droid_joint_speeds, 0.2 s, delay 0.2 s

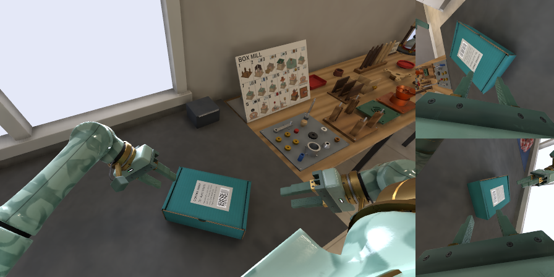R joints -66 34 44 134 116 -57 -145, 216 -351 159, 54 54 -65, 45 46 76, 50. L joints 61 1 -64 63 113 -95 -131, 446 -104 141, -32 -52 -79, 41 68 -61, 50. Torso joints 372. Base. Head -32 46. Camera 122 -43 629, 58 -37 -72, -54 -84 0

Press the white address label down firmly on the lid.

[0.00, 0.00, 0.00, 0.00, 0.00, 0.00, 0.00, 0.54, 0.02, 0.01, 0.04, -0.06, 0.05, -0.04, -0.06, 0.55, 0.000, 0.000, 0.000, 0.00, 0.00, 0.00]
